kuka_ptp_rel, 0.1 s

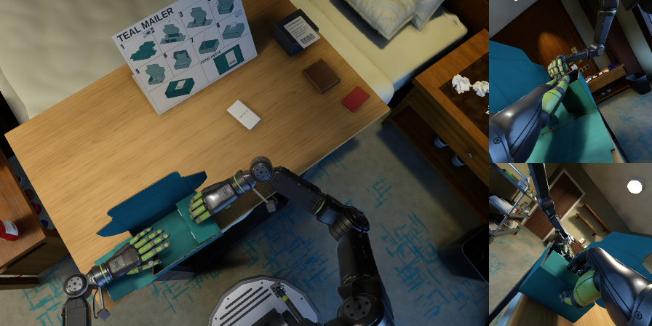R joints 33 34 -31 91 107 -67 -69, 469 -77 76, 9 56 -82, 1 82 57, 45, tips 15 17 124, 21 77 126, 4 77 125, -12 76 122, -27 77 109. L joints 46 39 -59 65 139 -72 -92, 467 117 3, -13 -62 -78, -3 79 -62, 29, tips 53 -105 74, 27 -143 97, 5 -154 102, -18 -145 98, -40 -124 83. Torso joints 360. Base. Camera 264 -67 1125, 25 -18 -95, -58 -81 1

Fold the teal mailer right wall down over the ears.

R: PTP_REL {A1 0.82, A2 0.58, A3 -1.42, A4 1.30, A5 -2.86, A6 0.66, A7 2.26}
R: GRIP(35.1)
L: SET_little({little_x 0.2, little_y 0.8, little_z 1.1})
